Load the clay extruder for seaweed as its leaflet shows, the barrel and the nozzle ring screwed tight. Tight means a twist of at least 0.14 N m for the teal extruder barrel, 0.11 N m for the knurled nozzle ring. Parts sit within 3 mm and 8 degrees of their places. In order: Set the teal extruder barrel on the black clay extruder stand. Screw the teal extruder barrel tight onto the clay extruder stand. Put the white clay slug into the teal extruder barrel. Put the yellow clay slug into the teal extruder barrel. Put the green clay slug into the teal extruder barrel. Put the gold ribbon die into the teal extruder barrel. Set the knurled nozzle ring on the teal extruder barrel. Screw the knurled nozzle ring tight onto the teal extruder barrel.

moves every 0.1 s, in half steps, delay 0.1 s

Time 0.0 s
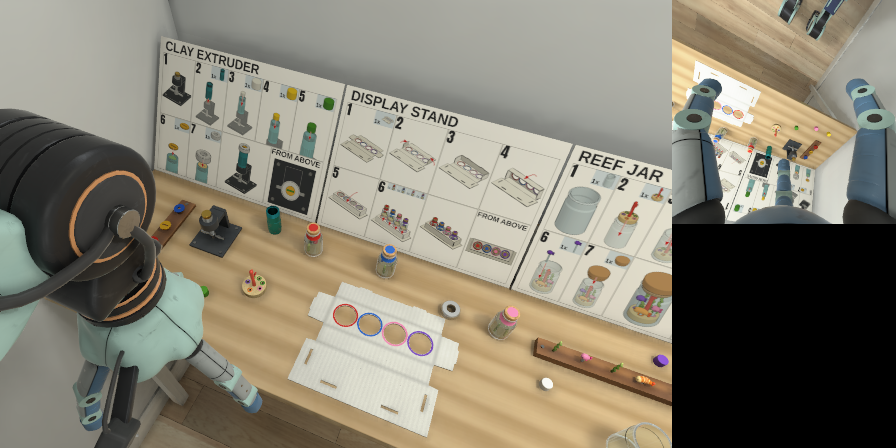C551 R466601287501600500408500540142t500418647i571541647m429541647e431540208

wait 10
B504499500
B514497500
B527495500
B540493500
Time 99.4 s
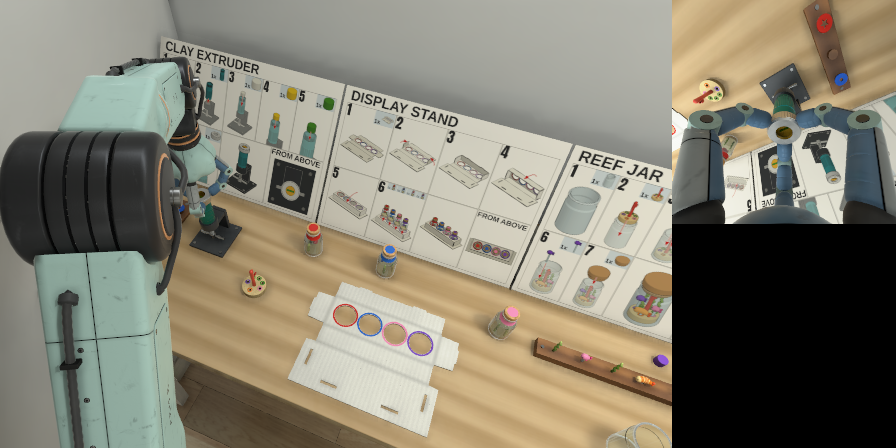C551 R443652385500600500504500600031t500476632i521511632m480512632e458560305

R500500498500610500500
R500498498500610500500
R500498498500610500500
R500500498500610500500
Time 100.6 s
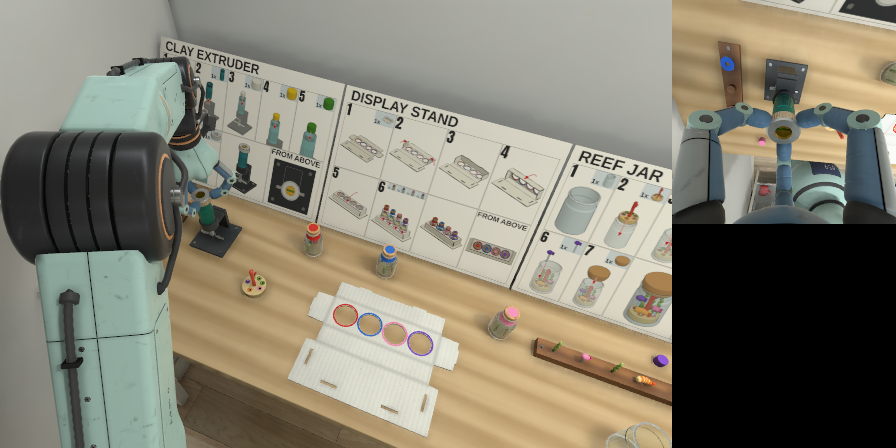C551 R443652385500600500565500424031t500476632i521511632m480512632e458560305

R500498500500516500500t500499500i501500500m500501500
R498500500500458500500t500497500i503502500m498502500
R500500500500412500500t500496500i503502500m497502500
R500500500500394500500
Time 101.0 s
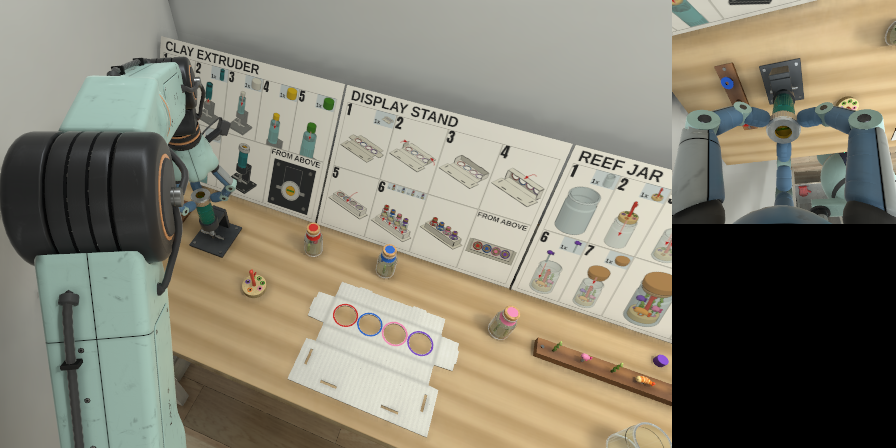C551 R443652385500600500561500421036t500473633i523513632m478513632e458560305

R500500500500390500500m498501500
R500500500500390500500i501501500
R500500500500390502500
R500500500500390502500
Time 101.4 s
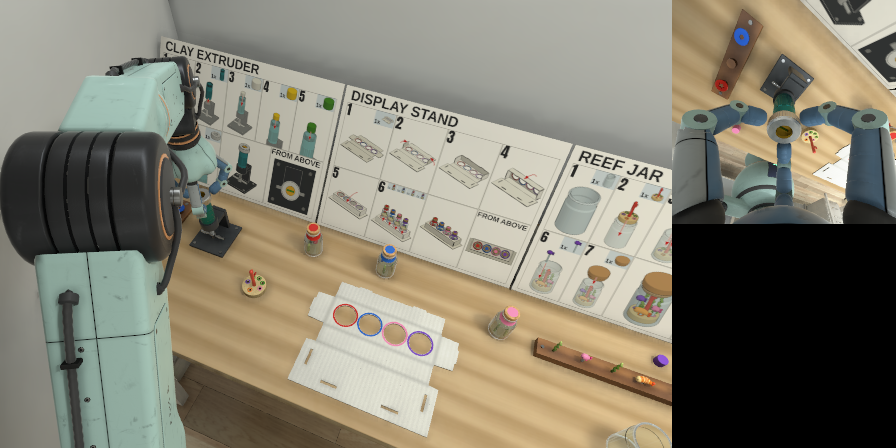C551 R443652385500600500600500491041t500471633i524514632m476514633e458560305

R500500500500390502500
R500500500500390500500
R500500500502392500500
R500500500500390502500
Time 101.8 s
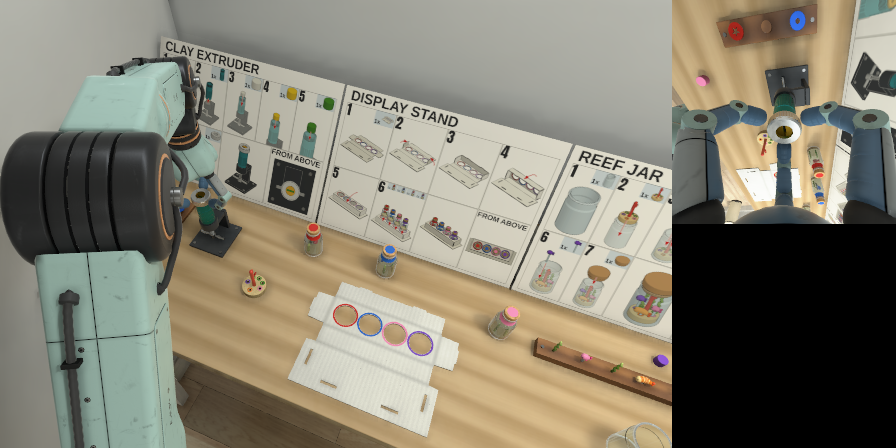C551 R443652385500600500580500560041t500471633i525514632m475514633e458560305

R500500500500390502500
R500500500500392500500
R500500500500390500500
R500500500500388500500
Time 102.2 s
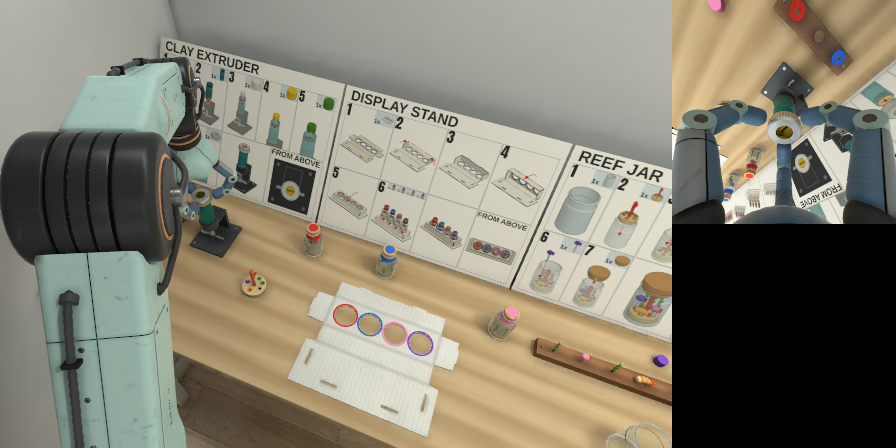C551 R443652385500600500500500600041t500471633i525514632m475514633e458560305

R500500500500390500500
R500500500500390500500
R500500500500392502500
R500500500500392502500
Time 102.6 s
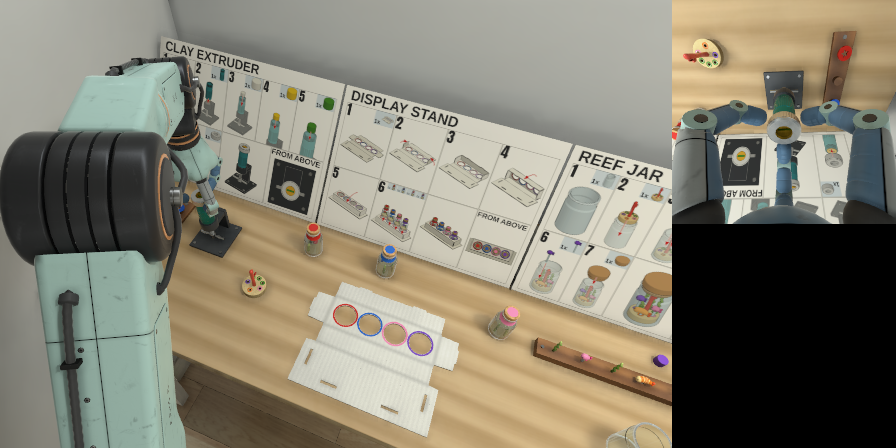C551 R443652385500600500426500567041t500471633i525514632m475514633e458560305

R500500500500390500500
R500500500502390500500
R500500500502390500500
R500500500500390500500
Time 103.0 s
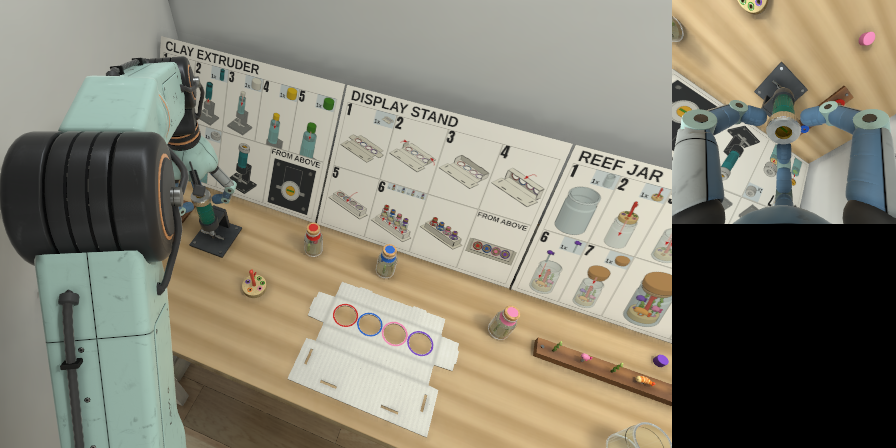C551 R443652385500600500400500491041t500471633i525514632m475514633e458560305

R500500500500390500500
R500500500500392500500
R500500500500392500500t500506500i496498500m504498500
R500500500500390502500
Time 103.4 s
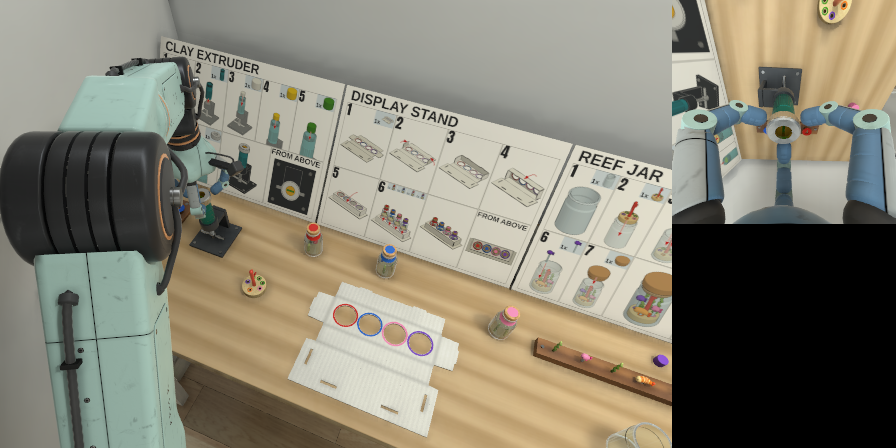C551 R443652385500600500439500421041t500471633i525514632m476514633e458560305

R500500500500398502500t500505500i496498500m504497500
R500500500500436500500t500499500i496498500m504497500
Rt500499499i499500499m501500499
Rt500503498i495497497m505498497
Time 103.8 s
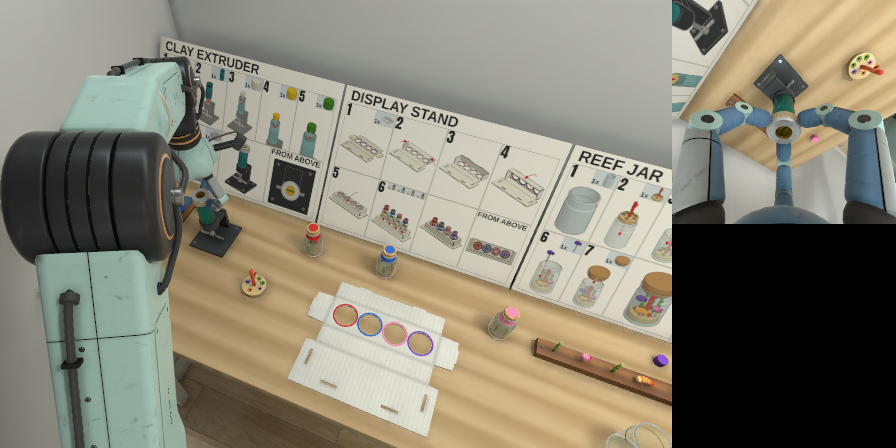C551 R443652385500600500495500400033t500474633i521512633m479511633e458560305

Rt500507496i491494494m509496494
R500500500500508500500t500506497i492495496m508496496
R500498500500546500500
R500498500500586500500
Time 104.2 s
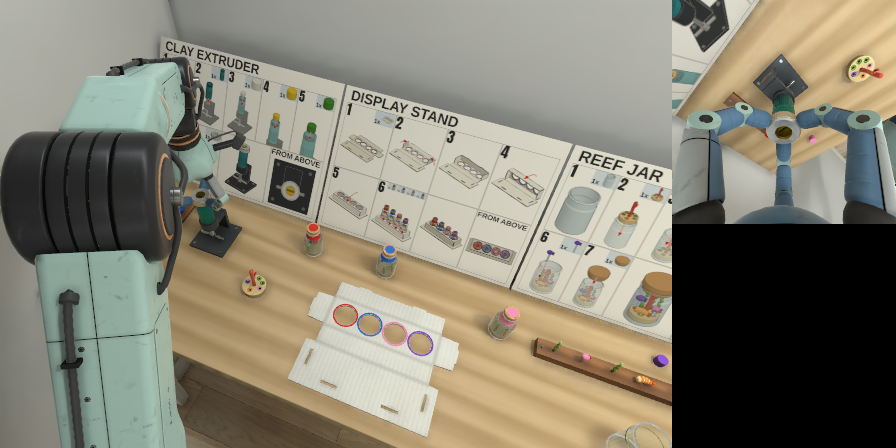C551 R443652385500600500492500400031t500476632i520512632m480511632e458560305

R500500500500606500500i492495496
R500500500500610500500t500506497i491495495m509495495
R500498500500610498500t500507497i490494494m510494494
R502498500500608498500i489494494
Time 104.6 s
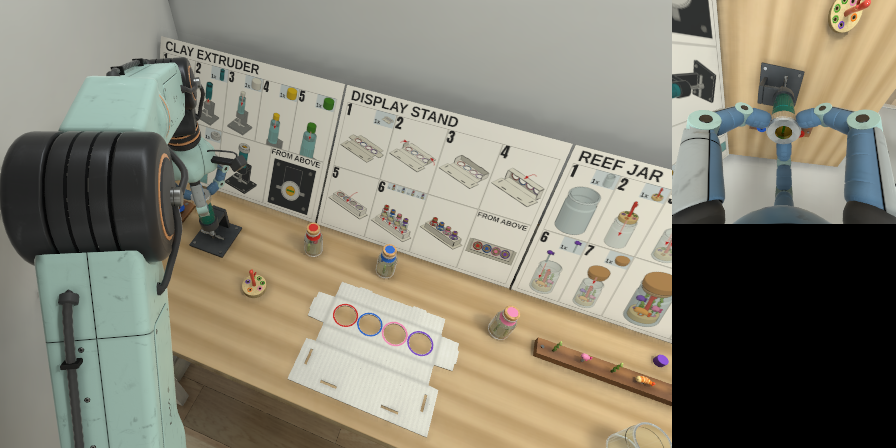C551 R443652385500600500421500438031t500476632i520511632m480512632e458560305

R502500500500608500500t500507496
R502500500500610500500
R500498498500610500500
R500498498500610500500
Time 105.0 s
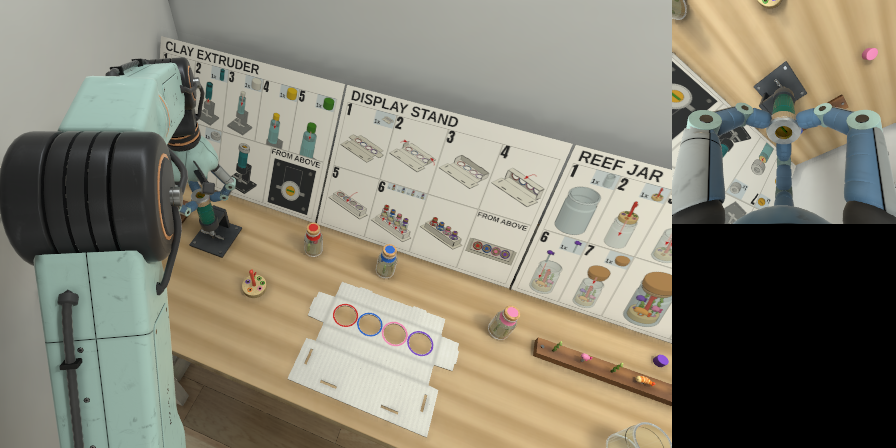C551 R443652385500600500401500516031t500476632i520511632m480511632e458560305

R500500498498610500500
R502500498498610500500
R502498498500610500500
R500498498500610500500
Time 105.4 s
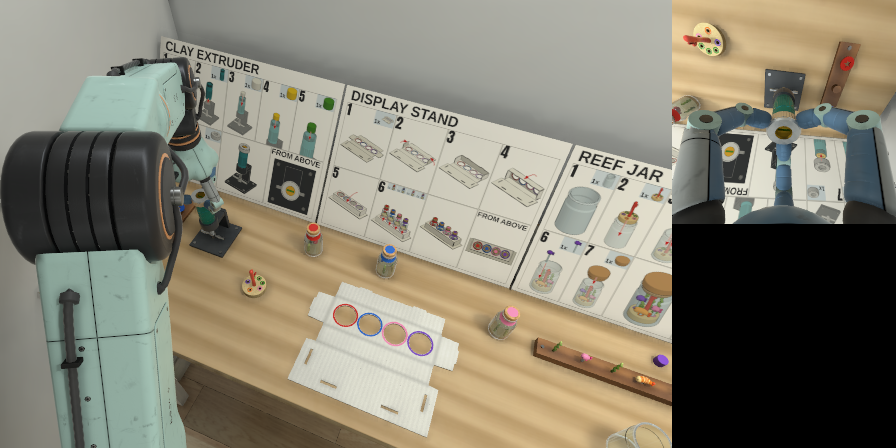C551 R443652385500600500445500584031t500476632i520512632m480512632e458560305

R500498498500610500500
R500498498500608500500
R500500498500610500500
R500500498498610500500
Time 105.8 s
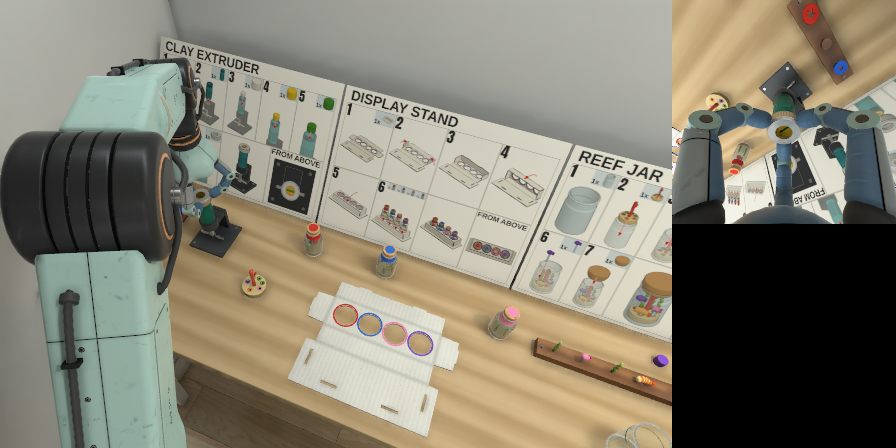C551 R443652385500600500514500599031t500476632i520511632m480512632e458560305

R500498498498610500500
R500498498500610498500
R500498498500608498500
R500500500500608500500i489493493
